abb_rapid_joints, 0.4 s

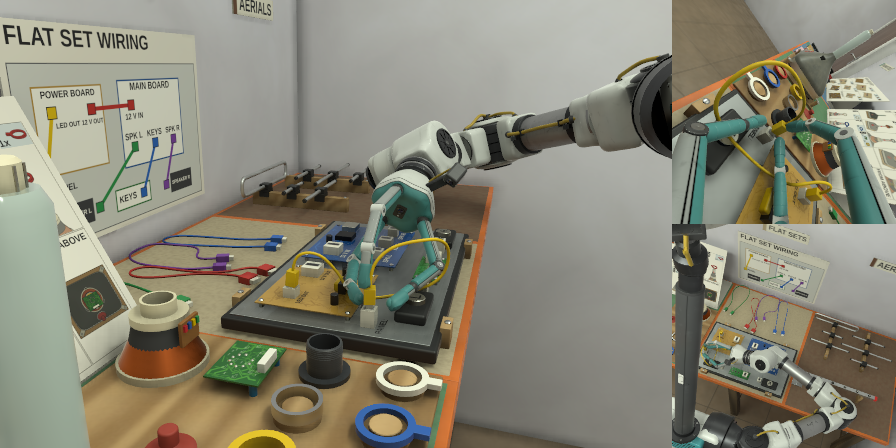R joints 87 49 -81 124 -79 27 -148, 469 141 805, 5 92 -38, 91 12 40, 27, tips 0 -33 199, 11 3 200, -15 2 201. Torso joints 115. Base. Camera 321 669 1042, 32 -90 -29, -94 -33 1
MoveAbsJ [86.6,49.1,-81.5,123.7,-78.9,26.7,-147.5], vmax, fine, tool0;
g_MoveTo 27.0;
Set_thumb [0.0,-33.3,199.4];
Set_index [10.6,3.4,199.8];
Set_middle [-15.2,1.6,200.8];
Set_torso [115.2];
Set_base [0.0,0.0,0.0];

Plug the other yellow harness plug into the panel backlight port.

MoveAbsJ [86.6,49.1,-81.7,123.6,-79.3,27.0,-147.4], vmax, fine, tool0;
g_MoveTo 24.0;
Set_thumb [0.0,-28.2,200.0];
Set_index [-11.5,-1.3,193.4];
Set_middle [-14.3,0.4,201.1];
Set_base [-0.1,0.0,0.0];
